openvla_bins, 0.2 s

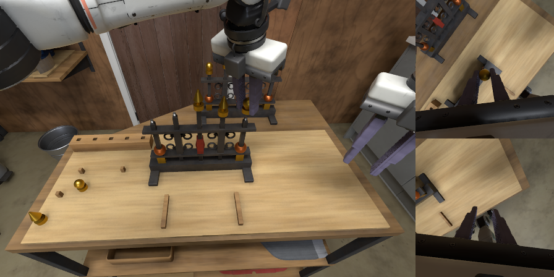R 314 47 388, -1 69 72, 79 44 -42, 38. L 96 -79 463, 18 53 83, 74 48 -47, 26. Base. Head -3 46. Camera 531, 0 -70 -72

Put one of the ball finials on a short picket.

128 128 128 128 128 128 75 128 134 134 128 128 128 0 128 128 128 128 128
